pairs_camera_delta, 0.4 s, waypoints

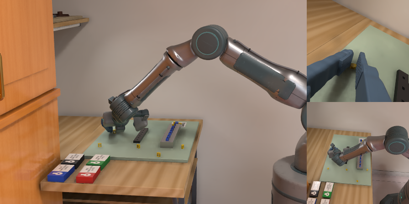R -146 99 1980, -19 31 93, 98 -5 21, 12. Base. Camera 536, -1 -98 -21

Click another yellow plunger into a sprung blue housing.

position x=+0 y=-5 z=-1 rotation rx=+0.0 ry=+0.0 rz=+0.1 grip=-3 | base forward=+0 left=+0 turn_left=+0.0
